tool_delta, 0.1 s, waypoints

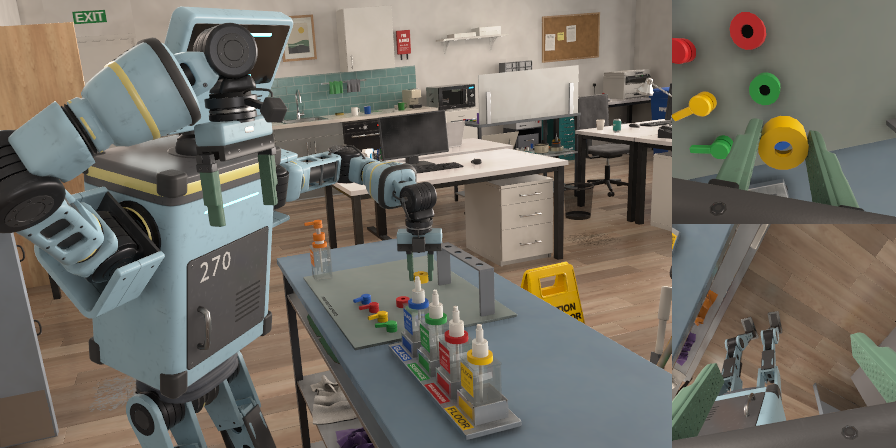R -143 180 826, 0 100 0, -49 0 -87, 110. L 174 544 1482, -1 100 1, 98 1 -20, 37. Base. Camera 1515, -2 25 97, 100 9 0

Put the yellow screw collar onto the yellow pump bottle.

R501500501500500500500 L415551475500499431463 B500500500
